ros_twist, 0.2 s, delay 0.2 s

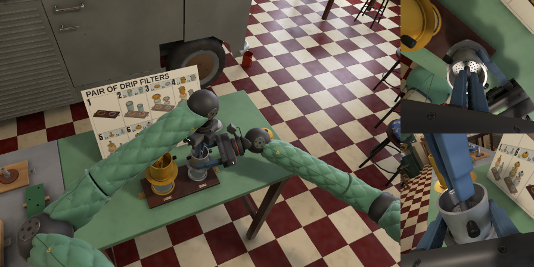R 713 156 121, 3 97 -25, 100 -3 0, 60. L 714 156 167, 0 0 -100, 57 -82 0, 5. Base. Camera 178 324 945, 60 -19 -78, -23 -97 5

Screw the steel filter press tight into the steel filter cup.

right_twist: {linear: {x: 0.000, y: 0.000, z: 0.000}, angular: {x: 0.00, y: 0.00, z: 0.00}}
right_gripper: {position: 0.046}
left_twist: {linear: {x: -0.002, y: 0.002, z: 0.000}, angular: {x: -0.03, y: -0.01, z: -2.07}}
left_gripper: {position: 0.000}
cmd_vel: {linear: {x: 0.000, y: 0.000}, angular: {z: 0.00}}
